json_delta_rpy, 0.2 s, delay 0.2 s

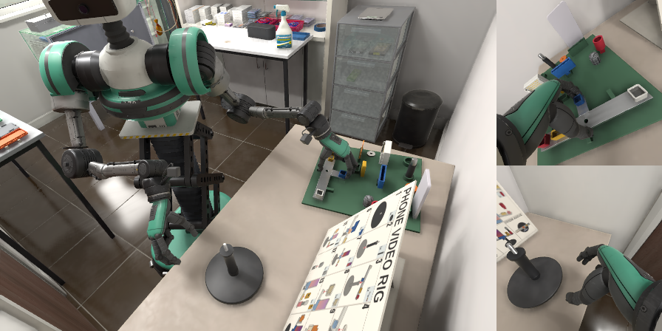R 485 197 82, 21 54 -82, 93 -36 0, 72, tips 15 3 124, 24 90 126, 6 91 125, -10 40 66, -21 39 60. L 172 630 31, 5 -5 -100, -33 -94 3, 73, tips 15 -2 125, 24 -90 126, 6 -90 126, -10 -40 63, -21 -39 58. Base. Camera 869 475 721, -72 -14 -68, -7 99 -12

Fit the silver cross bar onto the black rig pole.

{"left": {"position": {"x": 0.2, "y": -0.3, "z": 9.3}, "grip": 0.61, "ring": {"ring_x": 0.0, "ring_y": 0.1, "ring_z": -1.3}, "little": {"little_x": -0.4, "little_y": -0.1, "little_z": -1.2}}}
